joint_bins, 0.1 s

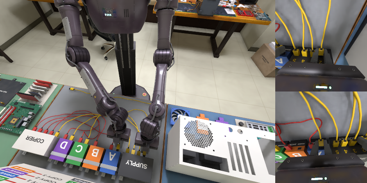R joints 42 -3 -54 42 -21 -59 81, 623 3 811, 38 -8 -92, 20 98 0, 17. L joints 33 2 -15 49 -19 -61 20, 650 143 811, 29 -6 -96, 20 98 0, 17. Torso joints 839. Base. Camera 782 101 1540, -58 0 -82, -1 100 1

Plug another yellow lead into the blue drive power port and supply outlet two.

131 125 129 121 129 131 126 0 133 126 127 119 130 131 126 0 128 128 128 128
